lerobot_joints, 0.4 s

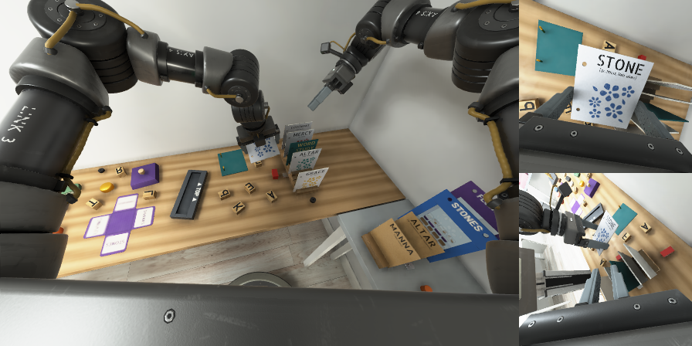R joints 112 14 -132 50 -50 81 -108, 634 -154 1091, -30 61 -73, 88 -11 -46, 20. L joints 108 5 -111 96 -61 -4 16, 578 9 967, 33 -14 -93, 23 -95 23, 107. Torso joints 714. Base. Camera 124 2 1402, 60 2 -80, 3 -100 0
{"right_j1.pos": 112.1, "right_j2.pos": 14.4, "right_j3.pos": -131.7, "right_j4.pos": 49.9, "right_j5.pos": -50.4, "right_j6.pos": 81.0, "right_j7.pos": -107.8, "right_grip.pos": 18, "left_j1.pos": 107.8, "left_j2.pos": 5.5, "left_j3.pos": -110.7, "left_j4.pos": 95.5, "left_j5.pos": -61.0, "left_j6.pos": -3.6, "left_j7.pos": 16.4, "left_grip.pos": 97, "t1.pos": 714.3, "forward.pos": 0.0, "left.pos": 0.0, "turn_left.pos": 0.0}

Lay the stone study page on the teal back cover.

{"right_j1.pos": 113.6, "right_j2.pos": 15.8, "right_j3.pos": -132.6, "right_j4.pos": 56.1, "right_j5.pos": -45.1, "right_j6.pos": 71.6, "right_j7.pos": -116.9, "right_grip.pos": 18, "left_j1.pos": 104.5, "left_j2.pos": 8.6, "left_j3.pos": -116.5, "left_j4.pos": 79.9, "left_j5.pos": -63.8, "left_j6.pos": 12.9, "left_j7.pos": -0.2, "left_grip.pos": 93, "t1.pos": 714.9, "forward.pos": -0.1, "left.pos": 0.0, "turn_left.pos": 0.0}
